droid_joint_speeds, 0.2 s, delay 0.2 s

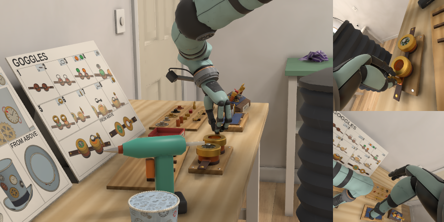R joints 123 43 -92 116 -124 89 -104, 405 0 406, 0 0 -100, 100 0 0, 81, tips 13 -10 103, 18 89 104, 3 90 105. L joints 65 17 -80 64 137 -123 -96, 375 65 63, 0 -1 -100, 95 -31 1, 3, tips 14 -31 104, 21 -47 106, 5 -47 105. Torso joints 363. Camera -214 1082 374, 57 -79 -22, -81 -58 -3

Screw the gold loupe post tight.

[0.00, 0.00, 0.00, 0.00, 0.00, 0.00, 0.00, 0.00, 0.000, 0.000, 0.000, 0.000, 0.000, 0.000, 0.000, 0.000, 0.000, 0.00, -0.01, -0.01, 0.05, -0.05, -0.10, -0.17, 0.95, 0.000, 0.041, 0.010, 0.005, -0.026, 0.006, 0.000, -0.015, 0.005, 0.000]
